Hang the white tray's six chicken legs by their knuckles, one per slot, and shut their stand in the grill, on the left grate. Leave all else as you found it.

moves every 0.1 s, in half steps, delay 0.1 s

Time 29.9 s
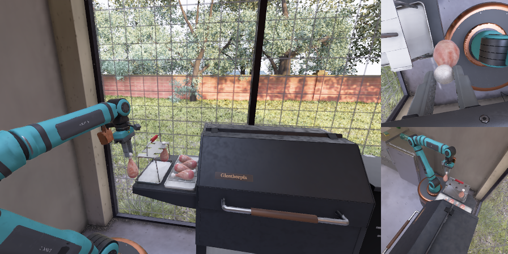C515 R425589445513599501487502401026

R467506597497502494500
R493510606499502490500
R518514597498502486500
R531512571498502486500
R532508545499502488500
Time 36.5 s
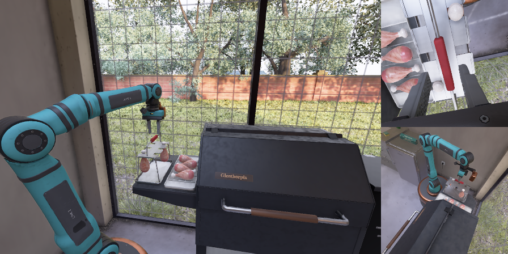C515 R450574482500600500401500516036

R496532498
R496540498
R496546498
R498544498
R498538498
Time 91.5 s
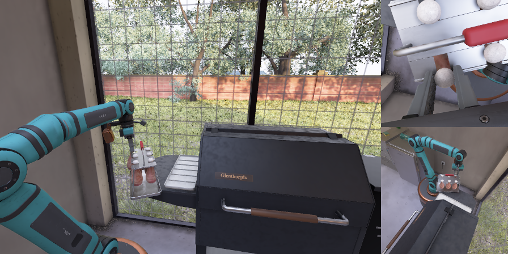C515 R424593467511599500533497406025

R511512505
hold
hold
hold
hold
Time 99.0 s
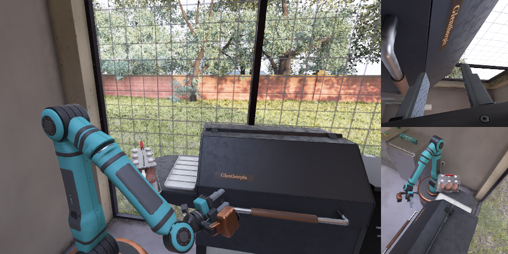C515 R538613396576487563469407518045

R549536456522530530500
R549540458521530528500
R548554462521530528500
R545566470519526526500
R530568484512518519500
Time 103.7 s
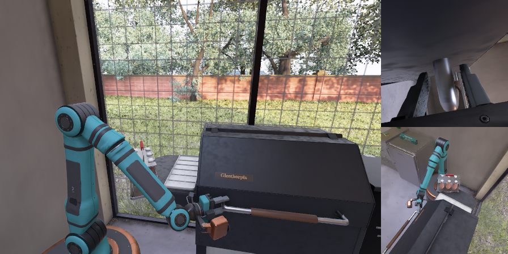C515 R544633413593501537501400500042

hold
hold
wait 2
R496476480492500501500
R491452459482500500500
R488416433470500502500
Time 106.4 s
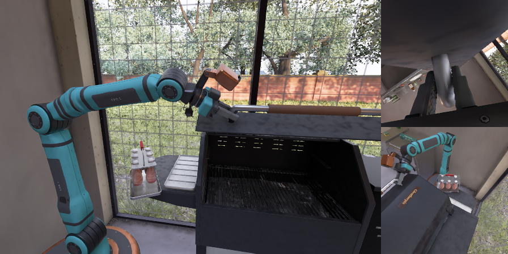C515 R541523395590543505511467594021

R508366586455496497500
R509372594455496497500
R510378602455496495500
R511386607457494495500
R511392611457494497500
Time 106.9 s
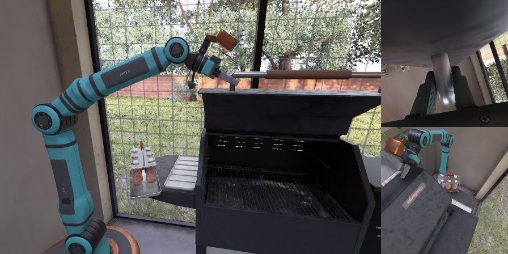C515 R543500410590544494509494599021

R514400617457494497500
R515408623455496497500
R515418627455496497500
R516426631455496497500
R516434635455496497500
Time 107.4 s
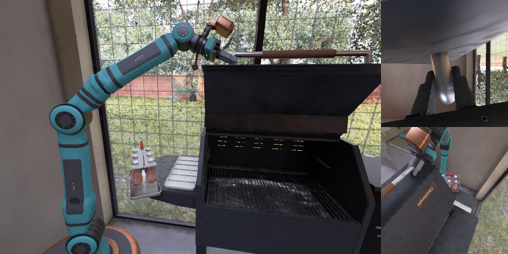C515 R548480436590540482507528596021

R519442639457494497500
R519452641457494497500
R519462641457496497500
R519470641455496497500
R519480643455496497500
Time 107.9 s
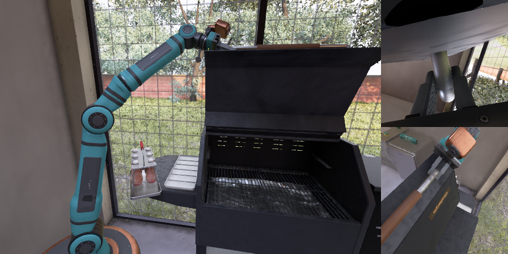C515 R552470462591533474505553584021

R521488642455494495500
R521496639457494495500
R519504625461494495500
R515506605465496496500
R511506577473496497500
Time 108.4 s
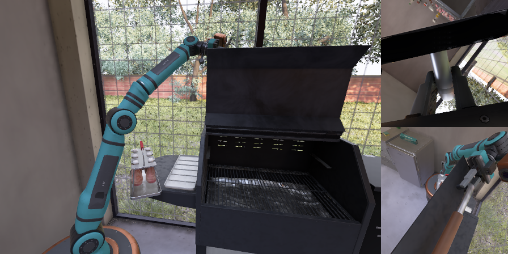C515 R557469492592522467504577564021

R509506555479496496500
R505502538485496496500
R503500524490498497500
R501496512
hold
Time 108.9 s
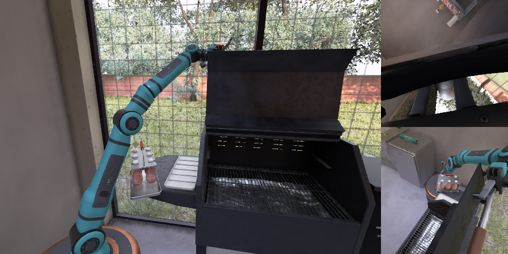C515 R559472507593516467504586551021

hold
hold
R499502492500500498519
R495502493
R482500500
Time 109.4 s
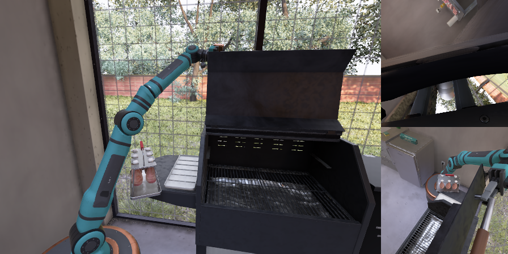C515 R559472507593516467504586550029

R465496512
R434490522
R411488527500498502500
R389494531499494506500
R377504529496488515500
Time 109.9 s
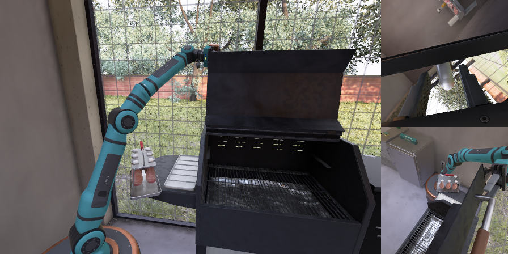C515 R548471511593515467503587550040

R374522521493482523500
R374536511492476531500
R386552491492474535500
R396564472492472537500
R408576455493474539500
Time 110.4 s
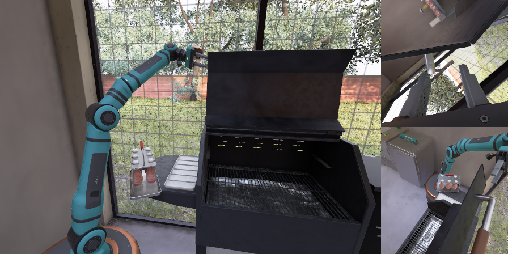C515 R524476515593529478483588545040

R415582444493474539500
R420586437495474541500
R420586435495474541500
R417586431495474541500
R417588431493474539500
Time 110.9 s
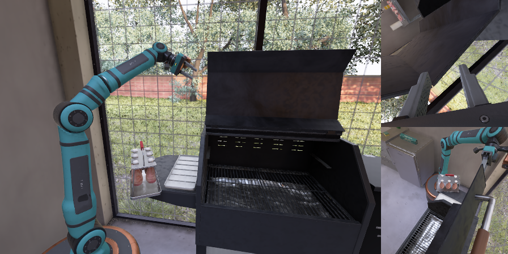C515 R504496503583556495449580532040

R417590429493474539500
R417590429495474539500
R415588430495474539500
R415588432495474539500
R413588432495474539500
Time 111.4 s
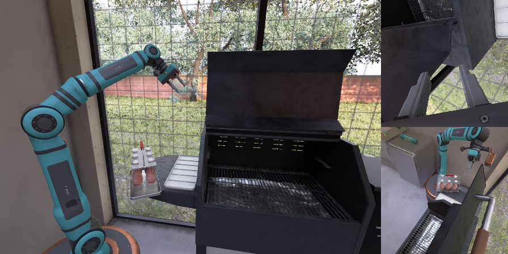C515 R486516488564577506424563515040

R415588432495474539500
R413588430495474539500
R413588430495474539500
R413588430494474537500
R413588430494474537500
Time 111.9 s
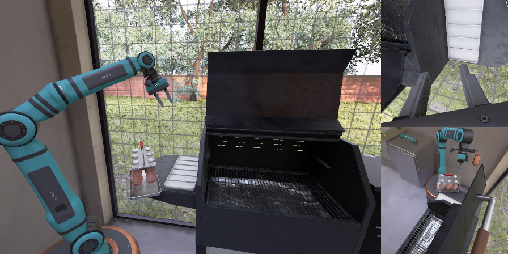C515 R470534475541590513409541498040

R413586430494474537500
R415588432494474537500
R415588434494474537500
R418592437494476535500
R431594448496480531500
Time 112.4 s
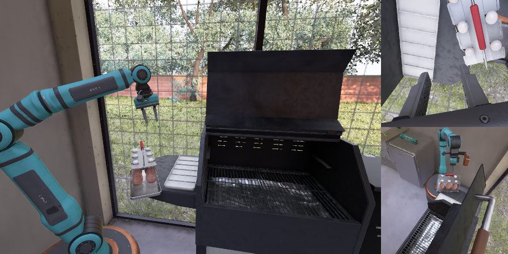C515 R449556459510598515404513476040

R445594462497484523500
R467578480
R483554494499496506500
R496528500
hold
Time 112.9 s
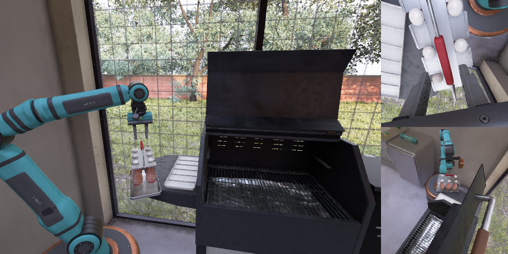C515 R440572453496599514405501467040

R500502500
hold
hold
hold
hold
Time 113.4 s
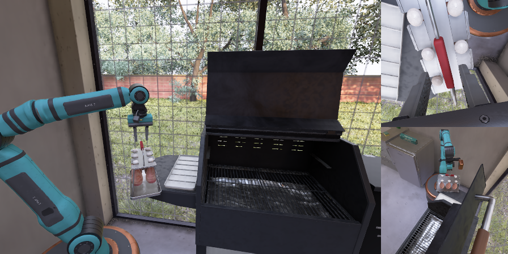C515 R440574453495599513405500468040

R500500498
hold
hold
hold
hold
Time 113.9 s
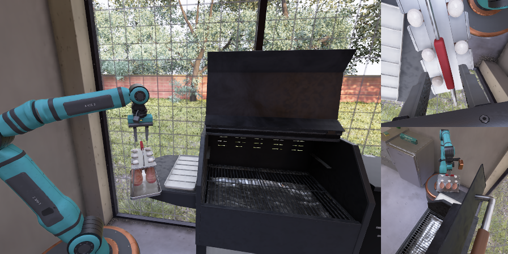C515 R441574453495599513405500468040

hold
R498508500500500500496
R496518500
R496532502
R496540502
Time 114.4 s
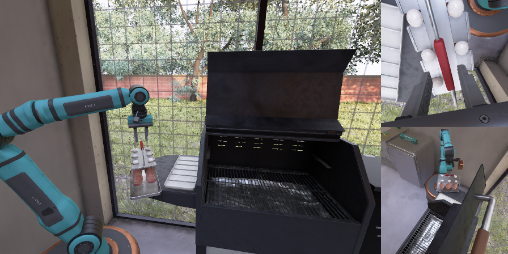C515 R440576453495599513405500468036

R497546504
R497544504
R497538504
R496528502
R498516502
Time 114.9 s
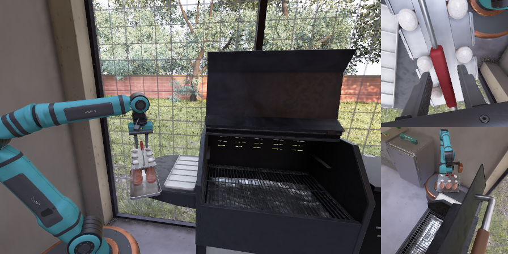C515 R440584454495599513405500468036

hold
hold
R498498500500500500464
hold
hold
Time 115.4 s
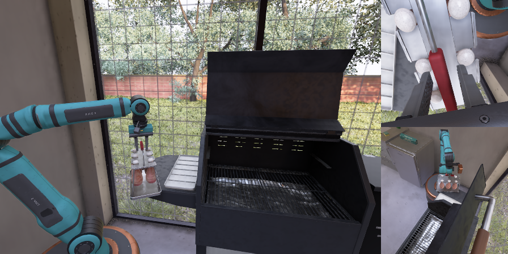C515 R440587454495599513405500468015

hold
hold
hold
R500484498
R503464496500502500500
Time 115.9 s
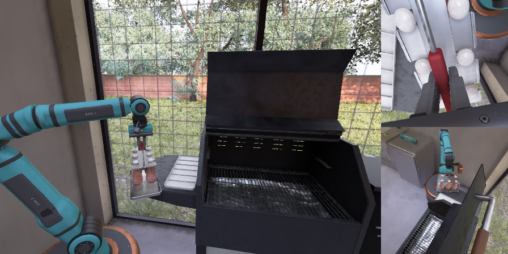C515 R440587454495599513405500468014

R517436478500512500500
R537410459500522498500
R557396437500534498500
R572400425500540498500
R579410416500544498500
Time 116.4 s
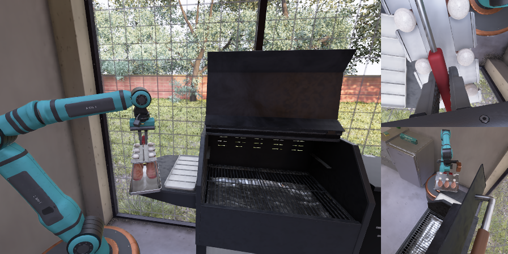C515 R445575449496599513402499478014

R580420414500546498500
R580424412500546498500
R580424412500544498500
R584426411500544498500
R586428413500544498500
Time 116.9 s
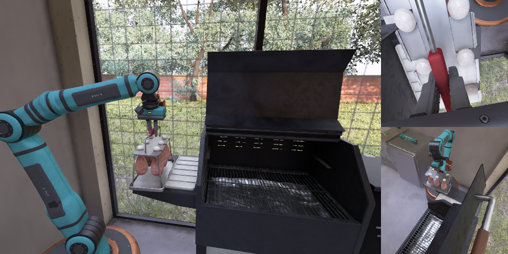C515 R462559430501599514401499512014

R593434418500544500500
R600438424500544498500
R607446431500542498500
R611452436500542498500
R618462444500542498500
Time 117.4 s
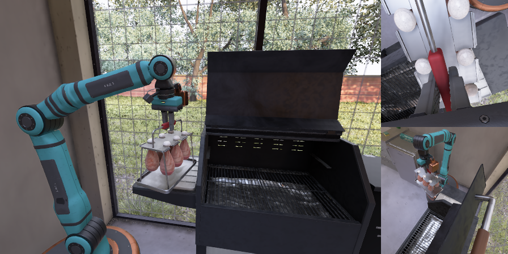C515 R483547413506599512410500544014

R623470453500542498500
R627482471500542498500
R628494489500540500500
R628510509500536500500
R626522523502534500500
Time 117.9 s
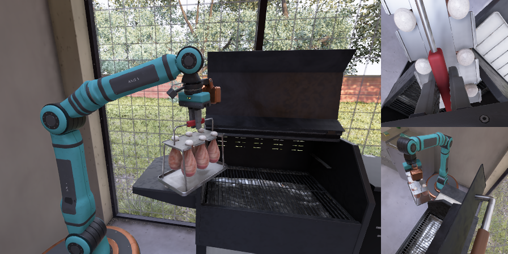C515 R510544404510599509429500570014

R621528536502532498500
R618532540500532500500
R616532544500532500500
R616536544500532500500
R615538549500532498500
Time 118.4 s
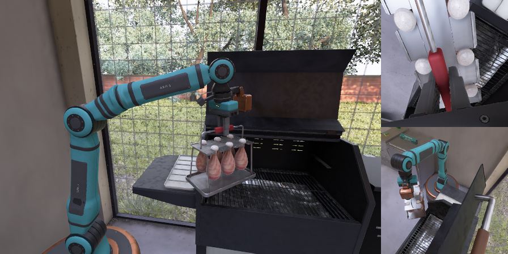C515 R540553410512599507451500587014

R607540552500534498500
R593548567500536500500
R572554580500538500500
R545562593500540502500
R522566602500542502500
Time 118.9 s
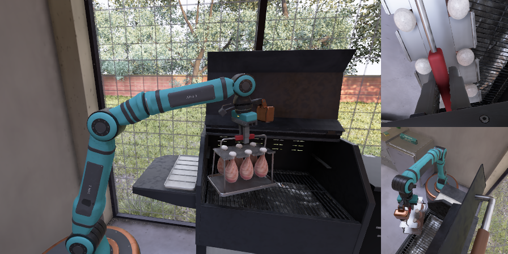C515 R560564421514599503474501597014

R505568606502542502500
R496570605500540500500
R492570598500534500500
R490566584500530502500
R491558561500522502500
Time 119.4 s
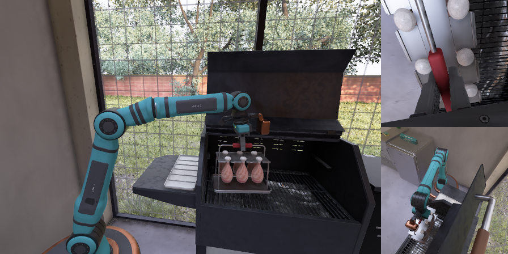C515 R564582443515599499505500600014

R493548541500514502500
R494536521
R495526509498502500500
R496518502
R496514500
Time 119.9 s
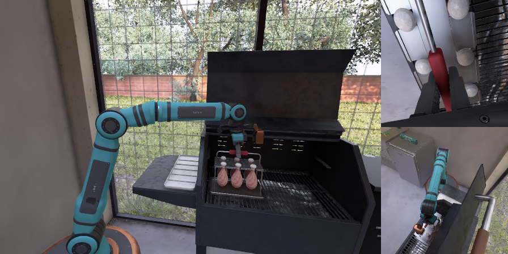C515 R563596452514599498516500599014

R496508500
R496502500
hold
hold
R498492500
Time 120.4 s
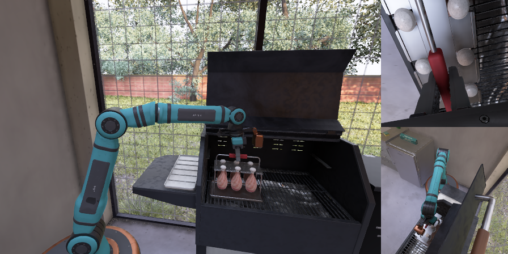C515 R563599452514599498516500599014

hold
R496496500
hold
R498488500500500500500
R498488500
